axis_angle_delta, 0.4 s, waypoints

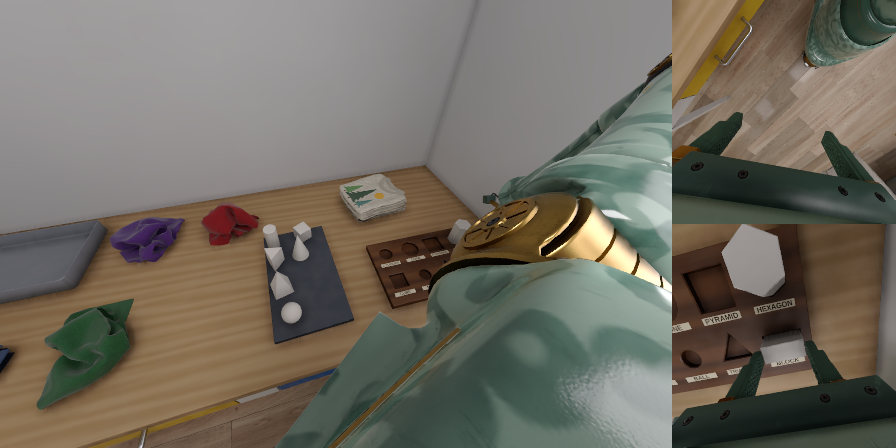R 68 -640 64, 0 0 -100, -55 -83 0, 59. L 296 379 194, -1 0 -100, -100 3 1, 110. Base. Head -49 46. Camera 117 -61 602, 46 -52 -72, -75 -66 0

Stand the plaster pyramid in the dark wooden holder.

right position: 0.0 0.1 0.8; rotation: 0.09 0.15 0.98 0.2; gripper: 7.2
left position: 0.0 0.0 0.0
base: 0.0 0.0 0.0
